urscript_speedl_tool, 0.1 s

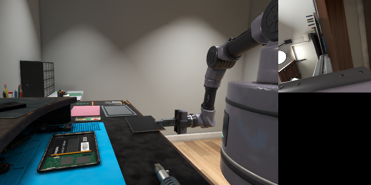R 95 257 814, -97 2 -22, 2 100 1, 1. Camera 1017, 0 14 99, 100 -3 0

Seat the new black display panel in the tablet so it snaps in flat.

speedl(in_tool([-0.022, -0.164, 0.016, -0.43, -0.07, 0.00]), a=5)
rq_move(255)
